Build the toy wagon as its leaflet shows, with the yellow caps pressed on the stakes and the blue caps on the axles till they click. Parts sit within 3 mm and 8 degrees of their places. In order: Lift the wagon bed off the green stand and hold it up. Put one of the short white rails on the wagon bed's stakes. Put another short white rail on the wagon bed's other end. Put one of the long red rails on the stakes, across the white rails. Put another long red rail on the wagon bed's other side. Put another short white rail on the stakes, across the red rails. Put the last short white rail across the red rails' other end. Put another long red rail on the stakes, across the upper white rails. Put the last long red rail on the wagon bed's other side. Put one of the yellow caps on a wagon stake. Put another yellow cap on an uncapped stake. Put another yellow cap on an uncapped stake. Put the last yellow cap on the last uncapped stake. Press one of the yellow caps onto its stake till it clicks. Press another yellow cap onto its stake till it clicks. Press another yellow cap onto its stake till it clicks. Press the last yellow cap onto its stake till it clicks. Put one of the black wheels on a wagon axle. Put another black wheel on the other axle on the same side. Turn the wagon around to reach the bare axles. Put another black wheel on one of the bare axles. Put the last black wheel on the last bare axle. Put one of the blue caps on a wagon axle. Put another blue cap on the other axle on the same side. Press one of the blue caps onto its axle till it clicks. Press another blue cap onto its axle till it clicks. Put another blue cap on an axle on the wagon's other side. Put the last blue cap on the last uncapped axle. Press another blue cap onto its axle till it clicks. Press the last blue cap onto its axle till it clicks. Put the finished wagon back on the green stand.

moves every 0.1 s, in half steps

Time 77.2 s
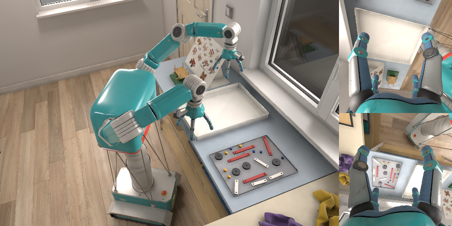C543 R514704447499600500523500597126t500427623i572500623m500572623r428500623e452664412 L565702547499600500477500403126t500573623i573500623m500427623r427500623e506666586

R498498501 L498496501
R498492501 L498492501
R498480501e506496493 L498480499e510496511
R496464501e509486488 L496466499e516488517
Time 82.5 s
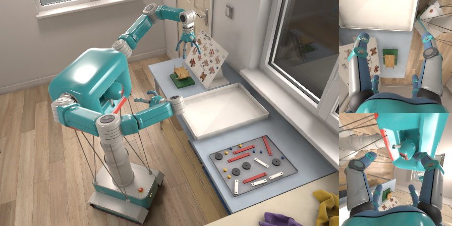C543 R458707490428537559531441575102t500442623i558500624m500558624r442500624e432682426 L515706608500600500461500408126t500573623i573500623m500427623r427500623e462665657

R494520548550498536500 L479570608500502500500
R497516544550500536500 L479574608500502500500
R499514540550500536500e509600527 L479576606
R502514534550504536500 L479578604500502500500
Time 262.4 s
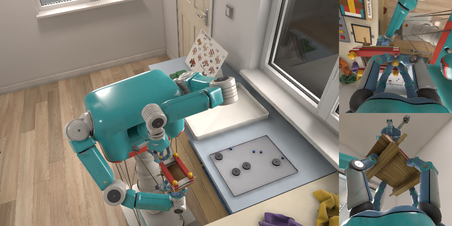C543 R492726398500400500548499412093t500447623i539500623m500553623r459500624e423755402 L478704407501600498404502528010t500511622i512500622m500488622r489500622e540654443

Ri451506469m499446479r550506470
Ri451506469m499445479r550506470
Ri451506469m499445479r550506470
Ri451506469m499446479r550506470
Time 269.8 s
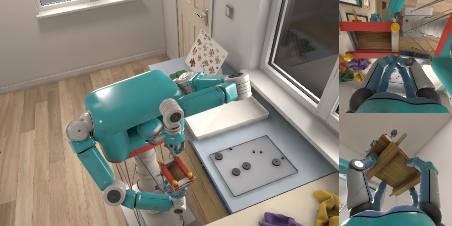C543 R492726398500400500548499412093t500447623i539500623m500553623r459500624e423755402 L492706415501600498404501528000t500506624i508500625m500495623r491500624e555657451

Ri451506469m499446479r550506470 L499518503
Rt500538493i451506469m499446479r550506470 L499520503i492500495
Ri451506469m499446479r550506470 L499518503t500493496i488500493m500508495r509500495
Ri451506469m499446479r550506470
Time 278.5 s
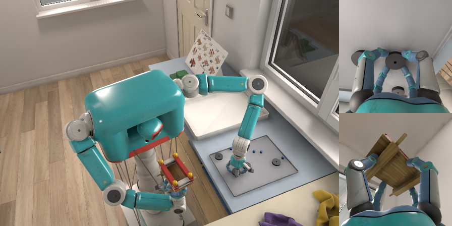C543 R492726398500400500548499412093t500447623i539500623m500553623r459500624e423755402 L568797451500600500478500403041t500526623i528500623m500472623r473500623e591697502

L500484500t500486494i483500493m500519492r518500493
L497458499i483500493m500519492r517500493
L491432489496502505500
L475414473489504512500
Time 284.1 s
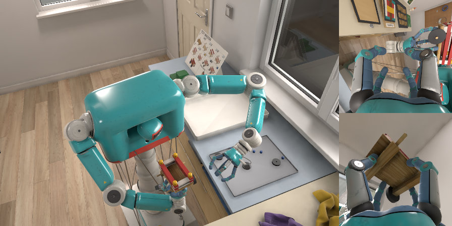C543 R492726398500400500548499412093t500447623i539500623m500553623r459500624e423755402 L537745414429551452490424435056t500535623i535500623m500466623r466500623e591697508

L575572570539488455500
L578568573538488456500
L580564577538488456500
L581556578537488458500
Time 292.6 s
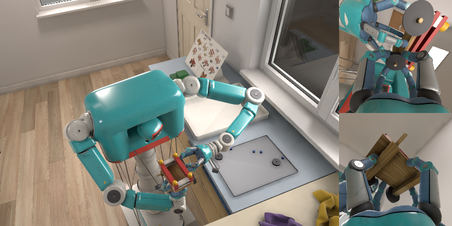C543 R492726398500400500548499412093t500447623i539500623m500553623r459500624e423756402 L500725414412500452544461419038t500525622i525500622m500474622r473500622e588714498

Ri451501471r549501471 Lt500497499i495500499m500505499r504500499
Ri451501471r549501471 L497496499t500501500i501500500m500499500r499500500
Ri451501471r549501471 L498496501t500502500i502500500m500498500r498500500
Ri451501471r549501471 Lt500503500i503500500m500497500r497500500
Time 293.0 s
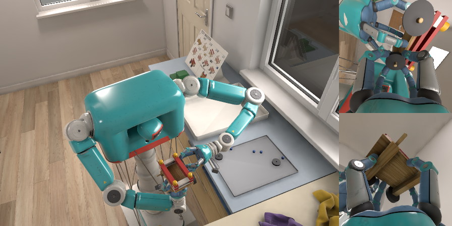C543 R492726398500400500548500412093t500447623i539500623m500553623r459500624e423756402 L499724414412500452544461419043t500527623i527500623m500471623r471500622e588714498

Ri451501471r549501471 L502498503t500504500i504500500m500496500r496500500
Ri451501471r549501471 L506498506t500506500i506500500m500494500r494500500
Ri451501471r549501471 L525498517t500505500i506500500m500496500r496500500
Ri451501471r549501471 L549500527502498499500t500504500e508474548
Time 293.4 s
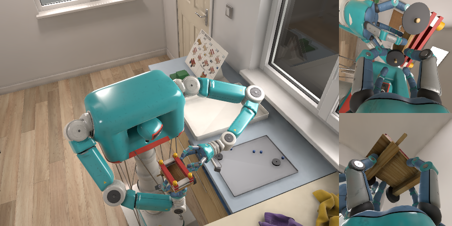C543 R492726398500400500548500412093t500447623i539500623m500553623r459500624e423756402 L503725416412500452544462419053t500533623i533500623m500466623r466500622e589713501

Ri451501471r549502471 L580510531508494494500
R499496503500502500500i451501471r549502471 L603522528519488489500r499500500
R498498501500514500500i451502471r549502471 L612538517535478484500r499500501
R498496501500528500500i451502471r549502471 L614550501544472480500
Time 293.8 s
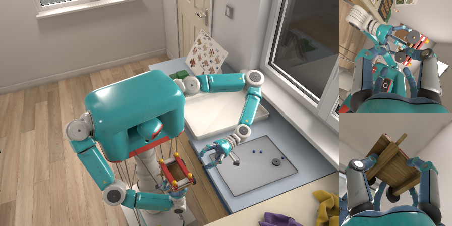C543 R492726398500400501542499409093t500447623i539500623m500553623r459500624e423756402 L526732420420518443551473419055t500534623i534500623m500466623r465500623e590700515

R498496501500544500500i451502471r549502471 L613556500548470478500
R500496500500560500500i451502471r549502471 L614558506547470476500
R499498503500574500500i451502471r549502471 L615556517545470477500
R499496503499584498500i451502471r549502471 L612556524543470478500
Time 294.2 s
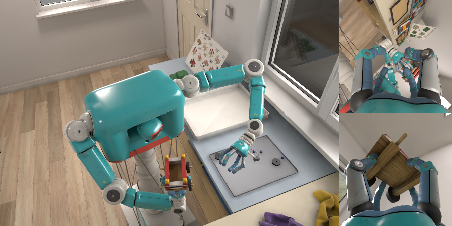C543 R492726399500400501495499400093t500447623i539500623m500553623r459500624e423758405 L551746422439550439566490425055t500534623i534500623m500466623r465500623e589687519

R498496501499592498500i451502471r549502471 L610556532543472478500
R500498500502592499500i451502471r549502471 L608554536542474480500
R499498503502592499500i451502471r549502471 L608550543542472480500
R499496503500592500500i451502471r549502471 L607548549542472480500e497478495
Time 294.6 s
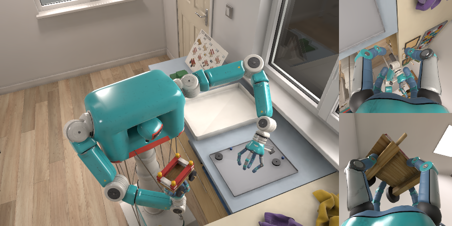C543 R492726399500400500432500427093t500447623i539500623m500553623r459500624e423761411 L575758430460576449579501439055t500534623i534500623m500466623r465500623e588681520

R498496501500592500500i451502471r549502471 L606546554540474481500
R498498501500592500500i451502471r549502471e502504511 L604544558540476481500
R499496503500592500500i451502471r549502471e500498500 L603542564540474481500
R498496501500590500500i451502471r549502471e501498497 L600538568540474481500
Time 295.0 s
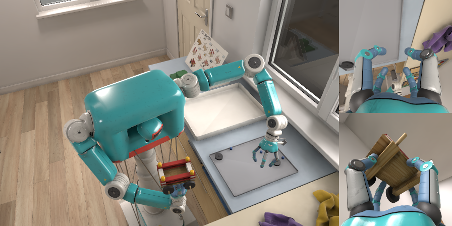C543 R492726399500400500401500487093t500447623i539500623m500553623r459500624e423762414 L599769444480593468590504456055t500534623i534500623m500466623r465500623e588679518

R497498499499592498500i451502471r549502471e500500500 L598536572540476481500
R500498500499592498500i451502471r549502471e501500497 L596536573537476480500
R501496502502592499500i451502471r549502471e501500497 L590542570537476480500
R499496503502590499500i451502471r549502471e499500498 L577552562534478482500
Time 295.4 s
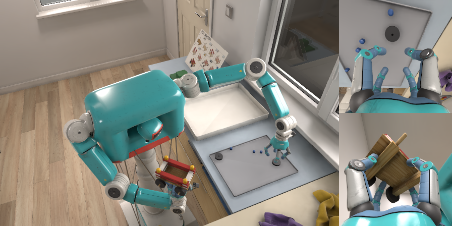C543 R492726398499400500415500553093t500447623i539500623m500553623r459500624e423762413 L619778460497600494597501474055t500534623i534500623m500466623r465500623e589681513

R498496501500580500500i451502471r549502471 L548556540521488491500
R498496501500568500500i451502471r549502471e498500501 L521552520508496497500
R499496503500552500500i451502471r549502471 L504530507
R498496501500536500500i451502471r549502471e501498497
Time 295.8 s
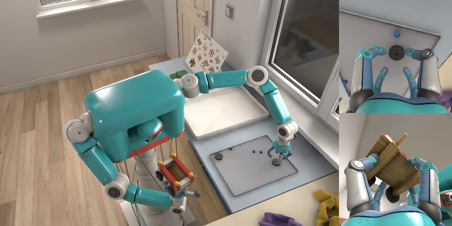C543 R492726398500400500448500585093t500447623i539500623m500553623r459500624e423762414 L624788464499600500598501478055t500534623i534500623m500466623r465500623e590687508

R498496501500520500500i451502471r549502471
Ri451502471r549502471 L500496500
Ri451502471r549502471
Ri451502471r549502471
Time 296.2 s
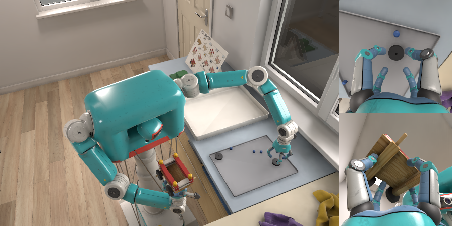C543 R492726398500400500452500588093t500447623i539500623m500553623r459500624e423762413 L624788463500600500597500478055t500534623i534500623m500466623r465500623e590687507

Ri451502471r549502471
Ri451502471r549502471 L498498501
Ri451502471r549502471
Ri451502471r549502471 L497498499
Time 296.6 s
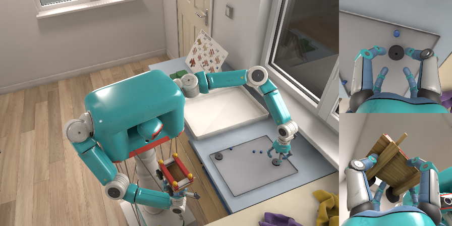C543 R492726398500400500452500588093t500447623i539500623m500553623r459500624e423762413 L624788463500600500597500478055t500534623i534500623m500466623r465500623e590687507

Ri451502471r549502471
Ri451502471r549502471
Ri451502471r549502471
Ri451502471r549502471
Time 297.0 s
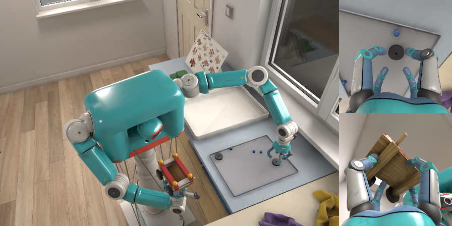C543 R492726398500400500452500588093t500447623i539500623m500553623r459500624e423762413 L624788463500600500597500478055t500534623i534500623m500466623r465500623e590687507

Ri451502471r549502471
Ri451502471r549502471 L501508502
Ri451502471r549502471 L501524502
Ri451502471r549502471 L500532500
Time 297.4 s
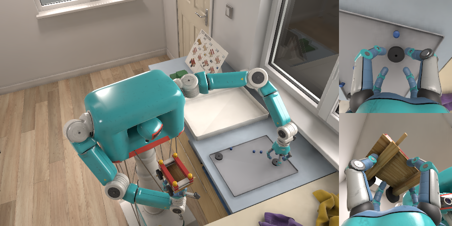C543 R492726398500400500452500588093t500447623i539500623m500553623r459500624e423762413 L624792463499600500598501478055t500534623i534500623m500466623r465500623e591689506

Ri451502471r549502471 L501528502499500498500
Ri451502471r549502471 L500522500
Ri451502471r549502471 L501518502
Ri451502471r549502471 L500514500
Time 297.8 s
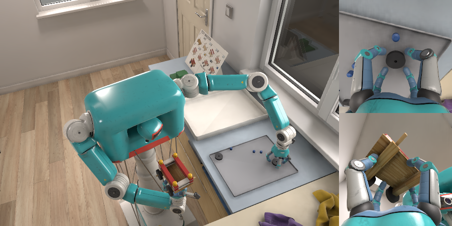C543 R492725398500400500452500588093t500447623i539500623m500553623r459500624e423762413 L624797463500600500597500478055t500534623i534500623m500466623r465500623e591693504

Ri451502471r549502471
Ri451502471r549502471
Ri451502471r549502471
Ri451502471r549502471
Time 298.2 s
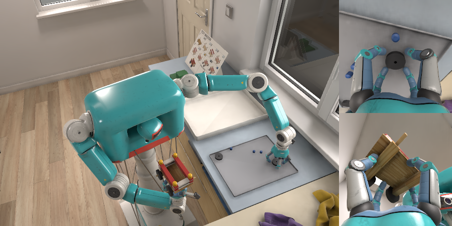C543 R492726398500400500452500588093t500447623i539500623m500553623r459500624e423762413 L624797463500600500597500478055t500534623i534500623m500466623r465500623e591693504

Ri451502471r549502471 Lt500496500i496500500m500504500r505500500
Ri451502471r549502471
Ri451502471r549502471 Lt500496500i496500500
Ri451502471r549502471 Lt500496500i496500500m500504500r505500500
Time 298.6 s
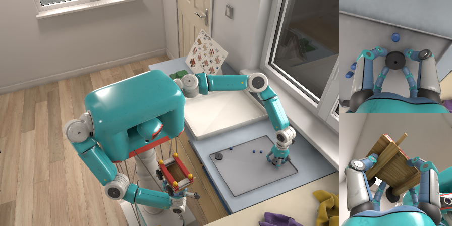C543 R492726398500400500452500588093t500447623i539500623m500553623r459500624e423762413 L624797463500600500597500478047t500530623i531500623m500470623r469500623e591693504

Ri451502471r549502471 L499498503t500496500i496500500m500504500r505500500
Ri451502471r549502471 Lt500496500i496500500r505500500
Ri451502471r549502471 Lt500499500m500503500r503500499
Ri451502471r549502471 Lt500494498i490500497m500510497r510500497
